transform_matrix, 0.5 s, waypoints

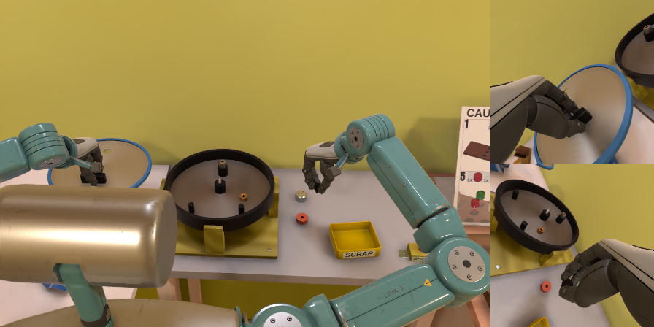R 518 -405 154, 1 0 -100, 89 45 1, 7, tips 15 35 124, 25 57 125, 6 58 125. L 593 90 174, 13 -3 -99, -97 18 -14, 8, tips 15 -37 125, 21 -60 127, 4 -60 126. Base. Camera -269 -150 861, 78 -9 -62, -12 -99 -1
right matrix: -0.447 0.894 0.008 0.518 0.894 0.447 0.002 -0.405 -0.002 0.008 -1.000 0.154; gripper: 0.007; thumb: 0.015 0.035 0.124; index: 0.025 0.057 0.125; middle: 0.006 0.058 0.125
left matrix: -0.186 -0.974 0.132 0.593 -0.983 0.184 -0.028 0.090 0.003 -0.135 -0.991 0.174; gripper: 0.008; thumb: 0.015 -0.037 0.125; index: 0.021 -0.060 0.127; middle: 0.004 -0.060 0.126
base: 0.000 0.000 0.000

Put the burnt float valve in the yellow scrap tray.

right matrix: -0.537 0.844 0.007 0.480 0.844 0.537 -0.003 -0.494 -0.006 0.004 -1.000 0.108; gripper: 0.000; thumb: 0.016 0.048 0.120; index: 0.023 0.051 0.123; middle: 0.006 0.051 0.123
left matrix: -0.185 -0.974 0.130 0.593 -0.983 0.183 -0.028 0.090 0.003 -0.133 -0.991 0.174; gripper: 0.000; thumb: 0.016 -0.064 0.115; index: 0.020 -0.048 0.123; middle: 0.005 -0.045 0.119
